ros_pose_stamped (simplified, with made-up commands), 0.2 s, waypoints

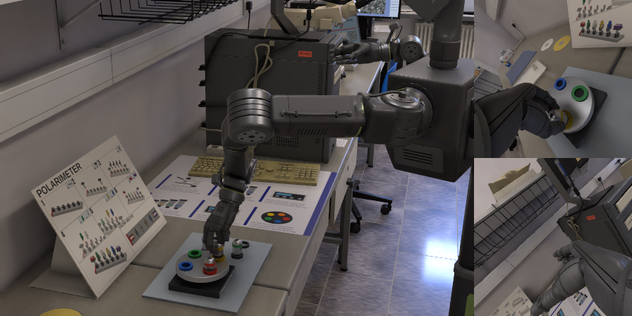R 442 -273 471, 48 86 -15, 87 -49 -6, 81, tips 13 -10 103, 18 89 104, 3 90 105, -11 90 102, -24 88 86. L 449 334 96, -3 -9 -100, -3 -100 9, 19, tips 15 -23 105, 20 -55 105, 5 -55 105, -9 -36 47, -19 -35 43. Base. Camera -402 1450 871, 54 -76 -36, -81 -58 0
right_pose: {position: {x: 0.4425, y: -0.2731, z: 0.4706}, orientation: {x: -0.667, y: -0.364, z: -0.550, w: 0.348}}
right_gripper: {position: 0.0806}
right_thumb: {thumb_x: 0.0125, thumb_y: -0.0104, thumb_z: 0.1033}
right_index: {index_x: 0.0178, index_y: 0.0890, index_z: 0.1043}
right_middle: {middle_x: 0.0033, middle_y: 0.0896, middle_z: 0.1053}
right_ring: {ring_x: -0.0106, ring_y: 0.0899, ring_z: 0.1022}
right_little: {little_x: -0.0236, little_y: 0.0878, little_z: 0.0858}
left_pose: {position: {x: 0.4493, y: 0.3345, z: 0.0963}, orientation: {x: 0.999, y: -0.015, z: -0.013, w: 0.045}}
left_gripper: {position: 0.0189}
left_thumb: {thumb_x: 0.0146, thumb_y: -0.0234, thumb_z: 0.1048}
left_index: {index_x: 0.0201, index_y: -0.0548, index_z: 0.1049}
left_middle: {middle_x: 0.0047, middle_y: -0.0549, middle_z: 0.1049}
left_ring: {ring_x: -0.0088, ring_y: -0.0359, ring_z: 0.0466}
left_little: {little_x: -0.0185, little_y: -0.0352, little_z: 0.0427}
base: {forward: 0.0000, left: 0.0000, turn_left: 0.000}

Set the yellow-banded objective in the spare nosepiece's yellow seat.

right_pose: {position: {x: 0.4425, y: -0.2727, z: 0.4707}, orientation: {x: -0.667, y: -0.364, z: -0.550, w: 0.347}}
left_pose: {position: {x: 0.4482, y: 0.3327, z: 0.0943}, orientation: {x: 0.948, y: -0.313, z: -0.026, w: 0.042}}
left_gripper: {position: 0.0042}
left_thumb: {thumb_x: 0.0139, thumb_y: -0.0388, thumb_z: 0.0998}
left_index: {index_x: 0.0190, index_y: -0.0482, index_z: 0.1031}
left_middle: {middle_x: 0.0047, middle_y: -0.0460, middle_z: 0.1014}
left_ring: {ring_x: -0.0090, ring_y: -0.0361, ring_z: 0.0463}
left_little: {little_x: -0.0182, little_y: -0.0352, little_z: 0.0427}
